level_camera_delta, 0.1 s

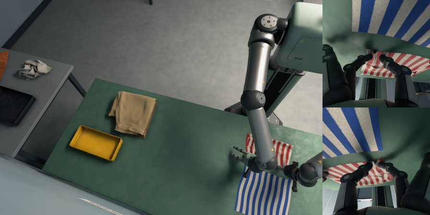R 395 1261 307, 19 92 34, -87 0 49, 13, tips 0 -18 144, 23 103 129, 0 13 146, -23 103 129. L 572 1262 254, 7 92 39, -98 0 18, 15, tips 0 16 144, 23 -100 132, 0 -16 146, -23 -103 129. Base. Camera 1280, -9 88 47, 100 10 0

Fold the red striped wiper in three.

R501502499500500501492t500504500i500500500m500495500 L499504500500500499493t500497501i500497497m500505500r500500500 B500500500
